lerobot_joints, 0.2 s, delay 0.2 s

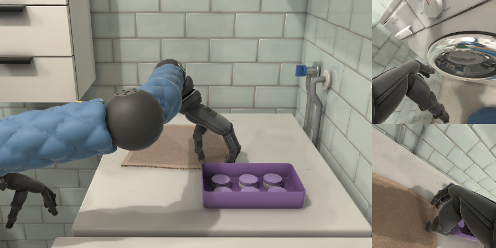R joints 119 44 -104 88 64 -95 102, 668 -359 872, 0 0 -100, 50 -86 0, 46, tips 16 15 123, 26 78 124, 6 79 125, -15 79 121. L joints 15 1 -53 131 -24 -109 41, 364 18 665, -11 0 -99, -99 0 11, 96, tips 17 13 122, 29 -106 123, 6 -107 125, -18 -107 121. Torso joints 183. Camera 21 -908 1298, 66 65 -38, 71 -71 0
{"right_j1.pos": 119.0, "right_j2.pos": 44.3, "right_j3.pos": -103.7, "right_j4.pos": 88.2, "right_j5.pos": 64.2, "right_j6.pos": -94.8, "right_j7.pos": 101.7, "right_grip.pos": 48, "right_thumb_x.pos": 16.2, "right_thumb_y.pos": 15.4, "right_thumb_z.pos": 123.2, "right_index_x.pos": 26.4, "right_index_y.pos": 77.9, "right_index_z.pos": 124.4, "right_middle_x.pos": 5.6, "right_middle_y.pos": 78.6, "right_middle_z.pos": 124.8, "right_ring_x.pos": -15.4, "right_ring_y.pos": 78.7, "right_ring_z.pos": 121.2, "left_j1.pos": 14.9, "left_j2.pos": 1.4, "left_j3.pos": -53.2, "left_j4.pos": 131.1, "left_j5.pos": -24.5, "left_j6.pos": -108.8, "left_j7.pos": 41.1, "left_grip.pos": 100, "left_thumb_x.pos": 16.9, "left_thumb_y.pos": 12.7, "left_thumb_z.pos": 122.0, "left_index_x.pos": 29.1, "left_index_y.pos": -106.0, "left_index_z.pos": 123.5, "left_middle_x.pos": 5.6, "left_middle_y.pos": -106.9, "left_middle_z.pos": 124.6, "left_ring_x.pos": -18.0, "left_ring_y.pos": -107.0, "left_ring_z.pos": 121.0, "t1.pos": 182.8}

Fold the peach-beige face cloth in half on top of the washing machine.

{"right_j1.pos": 118.2, "right_j2.pos": 44.3, "right_j3.pos": -103.8, "right_j4.pos": 88.6, "right_j5.pos": 63.7, "right_j6.pos": -94.4, "right_j7.pos": 102.5, "right_grip.pos": 44, "right_thumb_x.pos": 17.2, "right_thumb_y.pos": 18.4, "right_thumb_z.pos": 123.2, "right_index_x.pos": 26.4, "right_index_y.pos": 76.8, "right_index_z.pos": 124.4, "right_middle_x.pos": 5.6, "right_middle_y.pos": 77.4, "right_middle_z.pos": 124.6, "right_ring_x.pos": -14.4, "right_ring_y.pos": 72.7, "right_ring_z.pos": 121.2, "left_j1.pos": 14.9, "left_j2.pos": 1.4, "left_j3.pos": -53.2, "left_j4.pos": 131.1, "left_j5.pos": -24.5, "left_j6.pos": -108.9, "left_j7.pos": 41.0, "left_grip.pos": 100, "left_thumb_x.pos": 16.9, "left_thumb_y.pos": 12.7, "left_thumb_z.pos": 122.0, "left_index_x.pos": 29.1, "left_index_y.pos": -106.0, "left_index_z.pos": 123.5, "left_middle_x.pos": 5.6, "left_middle_y.pos": -106.9, "left_middle_z.pos": 124.6, "left_ring_x.pos": -18.0, "left_ring_y.pos": -107.0, "left_ring_z.pos": 121.0, "t1.pos": 182.7}
